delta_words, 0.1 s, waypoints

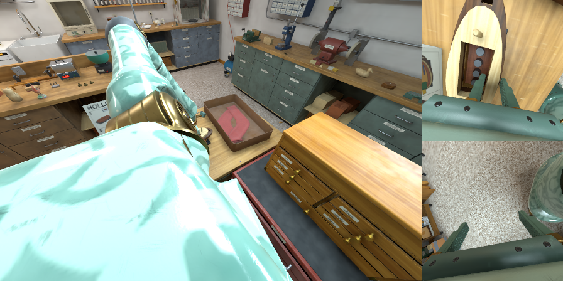R 104 747 -403, -25 89 -38, -25 31 92, 110. L -100 564 494, 0 100 0, 52 0 -86, 32. Base. Head 69 48. Camera 1482, 0 75 66, 100 0 0

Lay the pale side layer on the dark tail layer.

R right 0 tipaway 0 L down 1 tipaway 0 close 2 B500500500 E497500
